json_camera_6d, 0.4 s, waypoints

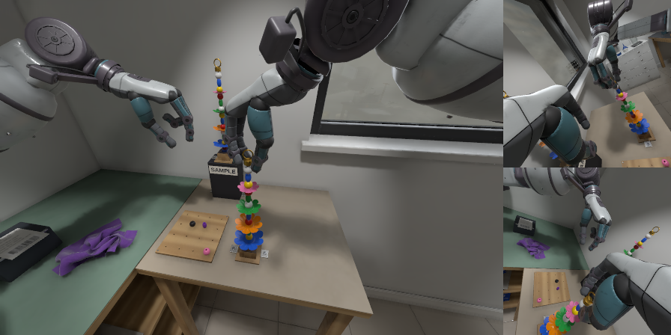R -6 -16 343, -3 84 54, -67 -41 62, 21, tips 21 38 153, 34 79 155, 9 79 154. L -185 -76 429, 28 80 53, -94 33 0, 13, tips 21 -34 153, 23 -82 155, 8 -54 93. Base. Head 10 30. Camera 1270, 0 -87 -50
{"right": {"position": [-0.006, -0.016, 0.343], "rotation": [-0.743, 0.342, -0.575, -0.669, -0.415, 0.617], "gripper": 0.021, "thumb": [0.021, 0.038, 0.153], "index": [0.034, 0.079, 0.155], "middle": [0.009, 0.079, 0.154]}, "left": {"position": [-0.185, -0.076, 0.429], "rotation": [0.179, 0.497, -0.849, -0.943, 0.332, -0.004], "gripper": 0.013, "thumb": [0.021, -0.034, 0.153], "index": [0.023, -0.082, 0.155], "middle": [0.008, -0.054, 0.093]}, "base": [0.000, 0.000, 0.000], "head": [0.171, 0.522]}

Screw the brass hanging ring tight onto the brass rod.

{"right": {"position": [-0.005, -0.017, 0.346], "rotation": [-0.155, 0.491, -0.857, -0.987, -0.124, 0.107], "gripper": 0.020, "thumb": [0.021, 0.038, 0.154], "index": [0.034, 0.079, 0.155], "middle": [0.009, 0.079, 0.154]}, "left": {"position": [-0.186, -0.076, 0.430], "rotation": [0.178, 0.496, -0.850, -0.943, 0.332, -0.004], "gripper": 0.014, "thumb": [0.021, -0.034, 0.153], "index": [0.023, -0.081, 0.155], "middle": [0.008, -0.054, 0.093]}, "base": [0.000, 0.000, 0.000], "head": [0.171, 0.522]}
